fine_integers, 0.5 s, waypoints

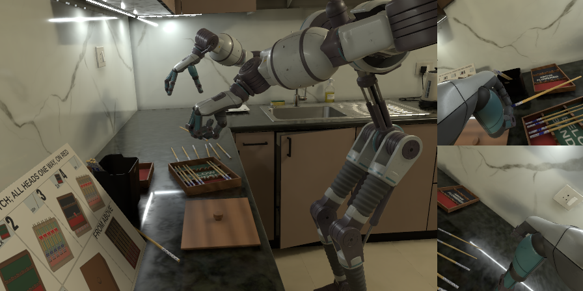R 676 -331 1066, 0 0 -100, 100 0 0, 119, tips 21 -14 152, 30 130 154, 6 130 154. L 681 286 993, 23 -15 -96, -95 -27 -18, 0, tips 24 -48 133, 27 -68 136, 9 -55 81. Base. Camera 814 1361 1284, -16 -95 -28, -98 18 -4
67602,-33126,106628,22197,22210,-42,11900,2128,-1357,15191,2995,12967,15357,573,13036,15448,68120,28603,99256,-24483,18877,-4296,0,2436,-4778,13290,2737,-6796,13555,856,-5503,8066,0,0,0

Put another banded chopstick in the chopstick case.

67634,-33157,106646,22199,22214,-20,11900,2124,-1353,15192,2996,12954,15362,572,13022,15453,63135,23976,90597,-26758,20512,-173,52,2482,-4997,13184,2764,-6498,13396,854,-5506,8058,-13,0,-2
